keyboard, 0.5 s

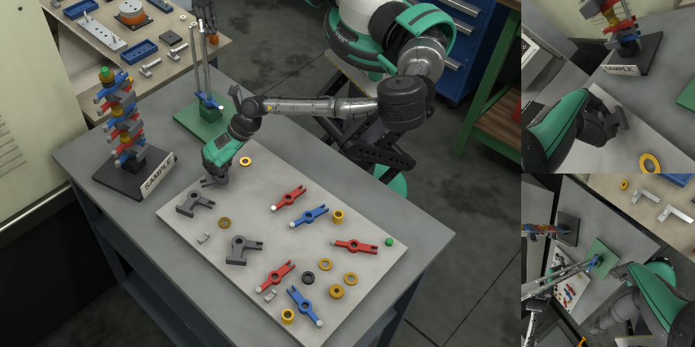R -141 833 1261, 51 17 -84, -42 90 -8, 96, tips 15 -12 123, 21 106 124, 4 106 125, -13 107 122, -28 104 102. L -116 1020 847, 1 100 1, 91 -2 41, 8, tips 15 -31 124, 15 -62 125, 7 -45 62, -10 -42 56, -22 -42 51. Base. Camera 1079, -1 77 63, 100 1 0

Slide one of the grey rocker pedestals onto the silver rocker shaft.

L> a1 f17 s1 x8
